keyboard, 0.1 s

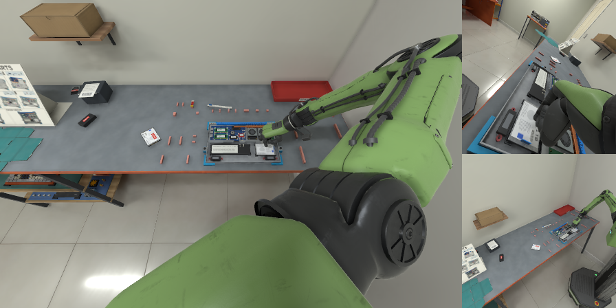R 165 603 413, -3 100 0, -99 -3 10, 0, tips 21 44 80, 17 48 125, 6 44 74, -10 40 66. Base. Camera 648, 0 86 52, 100 0 0

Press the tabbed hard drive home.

> f1
